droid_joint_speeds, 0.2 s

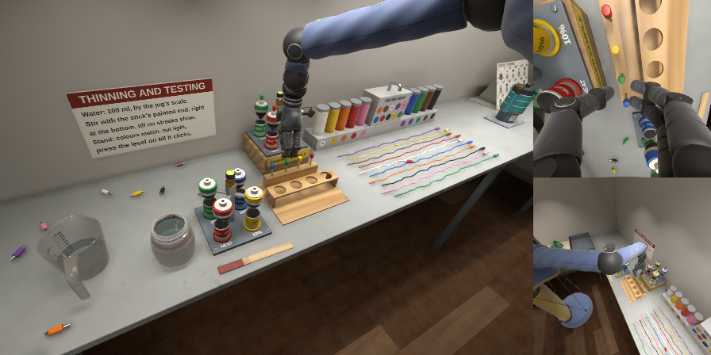R joints 105 57 -126 83 -67 10 -33, 794 -598 161, 0 0 -100, -86 51 0, 25, tips 0 -25 177, 15 23 178, -15 23 178. Torso joints 832. Base. Camera 280 45 695, 53 -57 -63, -69 -72 7

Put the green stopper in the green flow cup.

[-0.04, 0.00, 0.00, -0.01, 0.03, -0.01, 0.00, 0.83, 0.000, 0.000, 0.000, 0.000, 0.000, 0.000, 0.000, 0.000, 0.000, 0.000, 0.000, 0.000, 0.00]
